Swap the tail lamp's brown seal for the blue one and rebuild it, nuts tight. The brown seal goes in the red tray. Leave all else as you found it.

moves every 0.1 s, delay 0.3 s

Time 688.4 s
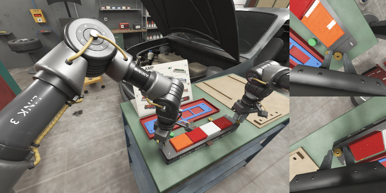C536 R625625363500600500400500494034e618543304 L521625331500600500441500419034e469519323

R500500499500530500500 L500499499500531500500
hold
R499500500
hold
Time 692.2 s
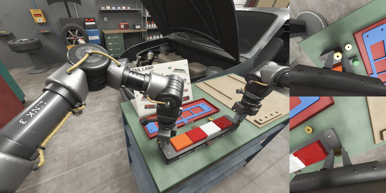C536 R625624363500600500592500539023e617538303 L521624331500600500523500597023e463533330

hold
hold
R500488499500504500500 L499488499500504500500
R500478499500511500500 L499479498500511500500
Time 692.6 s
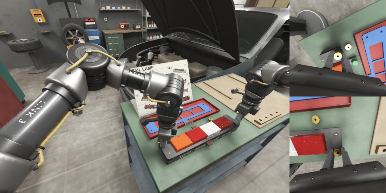C536 R625623363500600500585500553023e617537303 L521623331500600500523500597023e463532330

R501478497500530500500 L497479495500530500500
R501488494500549500500 L496489491500550500500
R503496494500561500500 L496496491500563500500e500482494
R504499495500564500500e508502495 L497499491500566500500e501481493
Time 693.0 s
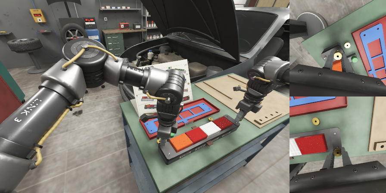C536 R625618363500600500589500545023e616535302 L521618331500600500531500595023e462530329

R504500495500565500500e506499496 L496500491500566500500
R503500493500566500500e507497494 L495500490500567500500
R501499493500566500500e507498494 L494499490500567500500
R502499494500566500500e506498495 L495499489500567500500
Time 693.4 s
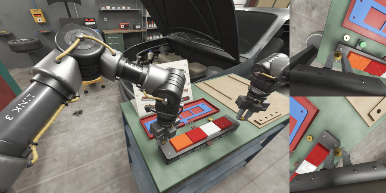C536 R626617361500600500596500471023e619536301 L519617327500600500590500545023e462523327

R503500494500566500500e506499495 L496499490500567500500
R504500494500566500500e506499495 L496502491500566500500
R503500494500566500500e506500495 L496516492500556500500
R502499494500566500500e506499495 L497531493500544500500
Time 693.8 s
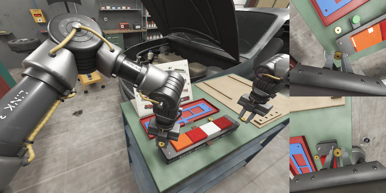C536 R627617359500600500540500409023e622535299 L517617324500600500592500461023e463517325

R502499494500567500500e506498495 L498545496500526500500
R503503494500564500500e506501496 L499547499
R503517495500555500500e507513498 L500539500
R502533496500541500500e507523500 L500525500500500499500
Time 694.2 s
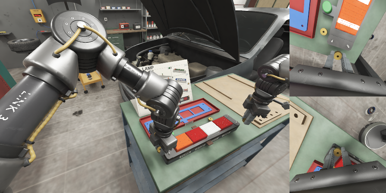C536 R628616357500600500458500409023e624535297 L516624321500600500546500411023e465516324

R501545497500524501500 L500511500
R500547499
R500537500
R500524500
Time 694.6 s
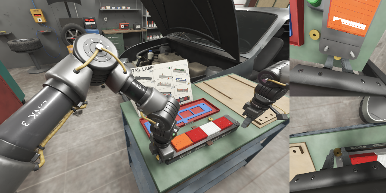C536 R629624355500600500411500454023e627538296 L516637321500600500542500409023e469527326

R500511500
hold
hold
R499500499500500500540 L500501500500500500517
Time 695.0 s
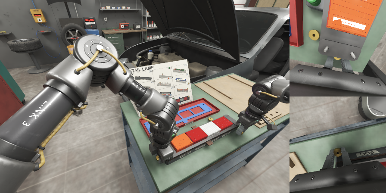C536 R629637355499600500409500458023e627547297 L516638321500600500542500409023e468528327

R500500500500500500540
R500500500500500500540
R500500500500500500540
R499500499500500500540
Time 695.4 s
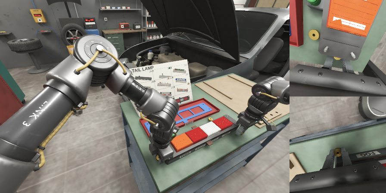C536 R629638355500600500409500458030e628548297 L516638321500600500542500409033e469528327

R499499499500500500534
R500499500
hold
R500498500 L500498500
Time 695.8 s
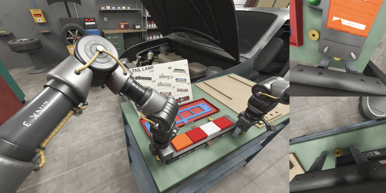C536 R629638355500600500409500458084e628548297 L516638321500600500542500409040e469528327

R500490500 L500490500
R500479500 L499478500
R499462500 L499461500
R495451498499498499500e496468497 L499449500
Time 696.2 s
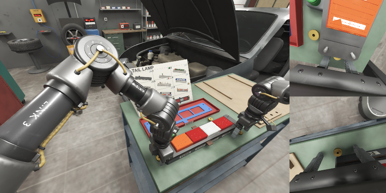C536 R629637355500600500409500458097e628548297 L516638321500600500542500409040e469528327

R479452493497492498500e491460498 L496439501
R460463486494484496500e484460502 L490439504
R444479482492477495500e478466507 L475454513
R438491480492474494500e473474512 L461474521
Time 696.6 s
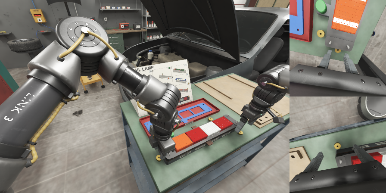C536 R628623355500600500410500457097e627541295 L516623321501600500542500409040e465519324

R436499480492473493500 L450491528
R435500481492472493500e461480518 L448498530
R435500481493472492500e454481520 L447500529
R436499480494473492500e450483520 L448500528
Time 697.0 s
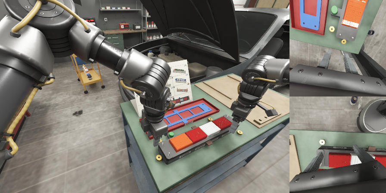C536 R608616348508599492426501433097e620528298 L506607327501600500542500409040e454506321

R436499480495473491500e445485519 L448500527
R436499481496473491500e436481517 L448500528e457505501
R437499482496472491500e431483514 L450500528e457510501
R436500482497472490500e429489511 L453500526e459514502
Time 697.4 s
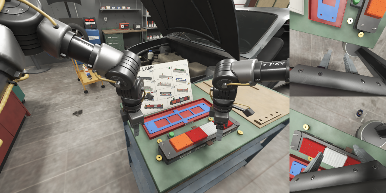C536 R584616341522597489454501411097e605521305 L487607337501600500542500409040e436505322

R436499483498472490500e427494507 L464503519e469515502
R436498484500473490500e419489499 L478504511e481513503
R436498484500473491500e415488491 L491504505e492508503
R438499484501473491500 Le498504502
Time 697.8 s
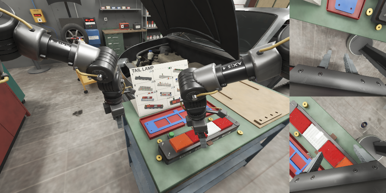C536 R560616334537593496489500401097e580515310 L469607347501600500542499409040e420508323

R442500485502475491500
R450500488503479492500e446511490
R466504492502486495500e468517498
R483509496e489518505
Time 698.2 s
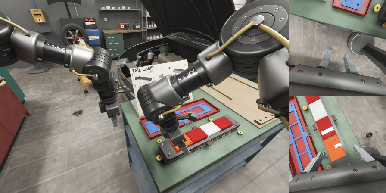C536 R536615329547587512525500403097e549512309 L465609350500600500542500409040e414512324

R497508499500498500500e498511505
Re501506503
R500500500
hold
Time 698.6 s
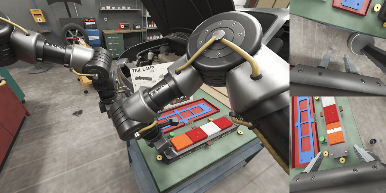C536 R525617326550584522540500408097e535516307 L465608350501600500542500409040e415512324

hold
hold
hold
R501500500
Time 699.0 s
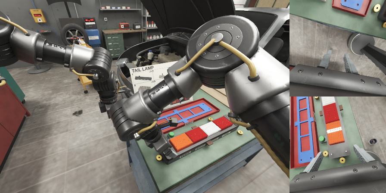C536 R525617326550584522540500409097e534518307 L465608349500600500542500409040e414512324

hold
R501500500
hold
hold
hold
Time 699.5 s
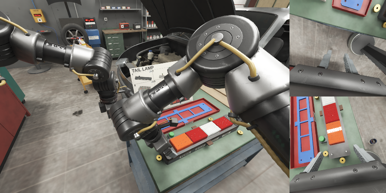C536 R525617326550584522540500409097e534518307 L465608349500600500542500409040e414512324

R501507500
R501515500
R501521500
R500523500
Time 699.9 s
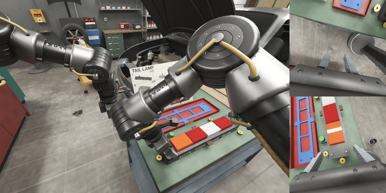C536 R525617326550584522540500409097e535518307 L465608349500600500542500409040e414512324

R500520500
R500514499
R500507500
hold
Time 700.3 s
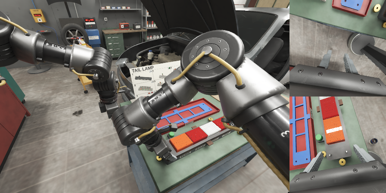C536 R525625326550584522540500408097e534523309 L465608349500600500542500409040e414512323

hold
hold
hold
hold
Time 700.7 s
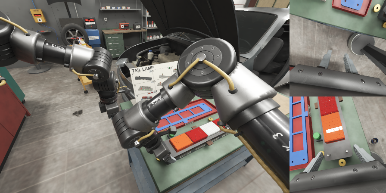C536 R525628326550584522540500408097e533526310 L465608349500600500542500409040e414512324

R500500499500500500460
R500500499500500500460
R500500500500500500460
R500500500500500500460
R500500500500500500490
R500500500500500500490
R500500500500500500490
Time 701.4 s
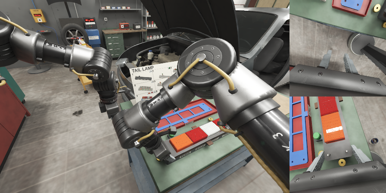C536 R525628326550584522540500408084e533526310 L465608349500600500542500409040e414512324

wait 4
R501493500
R501485500
R501476500
R500473499
R500473499
R500475500
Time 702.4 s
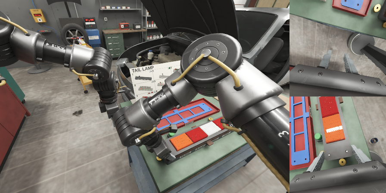C536 R525625326549584522540500408084e534525310 L465608349500600500542500409040e414512323

R500484500
R501493500
hold
hold
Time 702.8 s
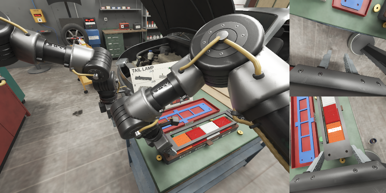C536 R525615326549584522540500408084e536517308 L465608349500600500542500409040e414512324

R500499500
R500499500501500498500
R502499501e496496497
R512499505e501489495
R525499511e514486498
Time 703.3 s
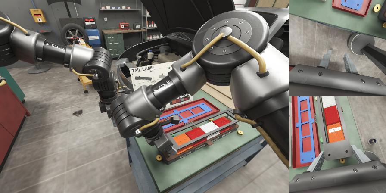C536 R525614326549584522540500408084e536516307 L465608349500600500542500409040e414512323

R543499519e530489504
R556499526500500499500e543492508
R565500529e551494508
R566500530e552496506
